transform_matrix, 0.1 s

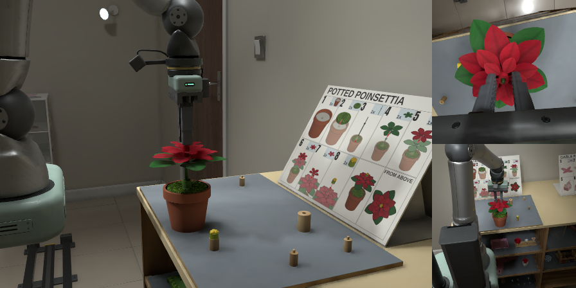R 374 -170 1015, 0 0 -100, 12 99 0, 20. Base. Camera 154 -940 1178, 34 92 -22, 94 -35 -1
matrix: -0.993 0.115 0.003 0.374 0.115 0.993 0.001 -0.170 -0.003 0.001 -1.000 1.015; gripper: 0.020
base: 0.000 0.000 0.000

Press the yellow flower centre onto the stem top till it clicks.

matrix: -0.994 0.111 0.003 0.374 0.111 0.994 0.001 -0.170 -0.003 0.001 -1.000 1.018
